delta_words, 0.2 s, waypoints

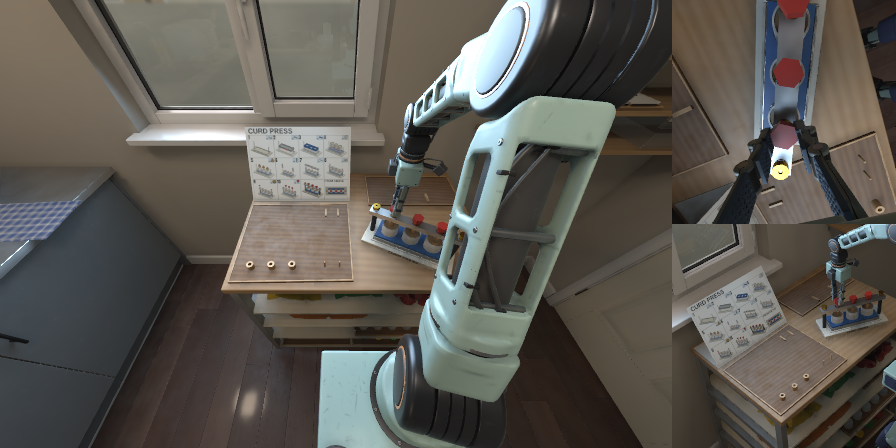R 196 511 516, 0 100 0, -13 0 -99, 30. Base. Camera 1562, 0 76 65, 100 0 0

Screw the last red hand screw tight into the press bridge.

R left 1 down 1 near 1 cw 27 close 10 B500500500
